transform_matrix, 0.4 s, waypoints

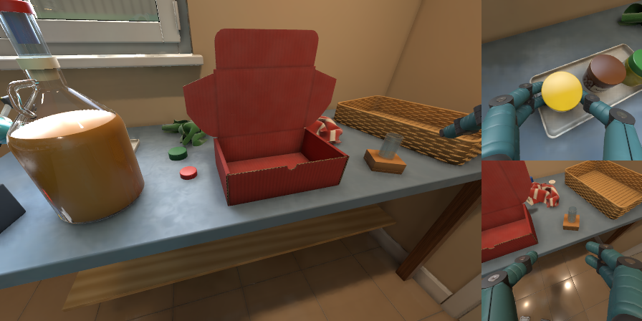R 483 -253 192, 72 10 -69, 14 -99 1, 74, tips 0 -46 146, 12 45 147, -12 45 147. L 547 625 39, 68 -2 -73, -3 -100 0, 45, tips 0 31 145, 12 -32 146, -12 -30 146. Base. Head 12 32. Camera 196 18 287, 83 17 -53, 21 -98 0
right matrix: 0.678 0.137 0.722 0.483 0.098 -0.991 0.096 -0.253 0.728 0.006 -0.685 0.192; gripper: 0.074; thumb: 0.000 -0.046 0.146; index: 0.012 0.045 0.147; middle: -0.012 0.045 0.147
left matrix: 0.729 -0.034 0.684 0.547 -0.025 -0.999 -0.023 0.625 0.684 0.000 -0.729 0.039; gripper: 0.045; thumb: 0.000 0.031 0.145; index: 0.012 -0.032 0.146; middle: -0.012 -0.030 0.146
base: 0.000 0.000 0.000
head: 0.207 0.556

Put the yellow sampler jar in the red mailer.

left matrix: 0.728 -0.034 0.685 0.547 -0.026 -0.999 -0.022 0.622 0.685 -0.001 -0.729 0.064; gripper: 0.029; thumb: 0.000 0.015 0.141; index: 0.012 -0.017 0.144; middle: -0.012 -0.020 0.144
